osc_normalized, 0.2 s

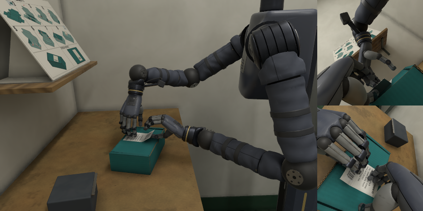R 518 67 95, 4 -22 -97, 6 97 -22, 56, tips 15 11 125, 21 81 125, 4 83 125, -13 84 122, -27 86 109. L 453 94 101, 90 4 -43, -43 16 -89, 22, tips 16 -27 123, 21 -65 125, 4 -65 125, -12 -65 121, -27 -67 109. Base. Camera 186 918 487, 26 -92 -31, -97 -26 -4

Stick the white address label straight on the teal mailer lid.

[0.000, 0.000, 0.000, 0.000, 0.000, 0.000, -0.36, 0.000, 0.000, 0.000, 0.000, 0.000, 0.000, 0.000, 0.000, 0.000, 0.000, 0.000, 0.000, 0.000, 0.000, 0.000, 0.005, 0.005, -0.007, -0.012, 0.215, 0.001, 0.48, 0.000, 0.000, 0.000, 0.000, 0.000, 0.000, 0.000, 0.000, 0.000, 0.000, 0.000, 0.000, 0.000, 0.000, 0.000, 0.000, 0.000, 0.000]
